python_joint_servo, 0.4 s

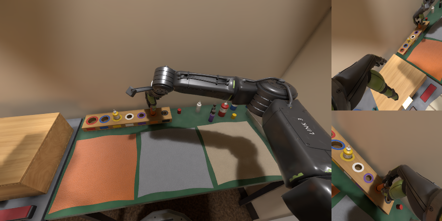R joints 87 23 -86 96 55 -73 61, 547 -11 80, 1 0 -100, 96 26 1, 12, tips 15 32 124, 24 59 126, 6 58 126, -10 43 56, -22 41 51. L joints 107 93 -58 104 106 -101 -2, 319 451 312, -1 0 -100, -94 34 1, 96, tips 15 12 123, 21 -106 124, 4 -106 125, -13 -107 122, -28 -104 102. Torso joints 323. Base. Head -8 45. Camera 102 -9 494, 70 -10 -71, -14 -99 0
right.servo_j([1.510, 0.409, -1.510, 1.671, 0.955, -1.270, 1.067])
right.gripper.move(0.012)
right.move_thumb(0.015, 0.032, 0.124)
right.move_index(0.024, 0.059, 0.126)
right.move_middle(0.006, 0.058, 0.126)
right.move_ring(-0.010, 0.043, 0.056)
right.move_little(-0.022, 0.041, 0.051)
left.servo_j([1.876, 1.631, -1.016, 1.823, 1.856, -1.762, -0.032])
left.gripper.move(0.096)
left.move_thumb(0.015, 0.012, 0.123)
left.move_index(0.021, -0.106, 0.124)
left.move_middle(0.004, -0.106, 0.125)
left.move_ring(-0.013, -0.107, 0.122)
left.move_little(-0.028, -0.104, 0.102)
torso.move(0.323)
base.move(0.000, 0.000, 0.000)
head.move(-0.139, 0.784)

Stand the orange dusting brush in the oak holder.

right.servo_j([1.491, 0.419, -1.523, 1.697, 0.894, -1.252, 1.098])
right.gripper.move(0.000)
right.move_thumb(0.016, 0.041, 0.122)
right.move_index(0.023, 0.055, 0.124)
right.move_middle(0.006, 0.054, 0.123)
right.move_ring(-0.010, 0.042, 0.056)
right.move_little(-0.021, 0.041, 0.051)
head.move(-0.139, 0.783)
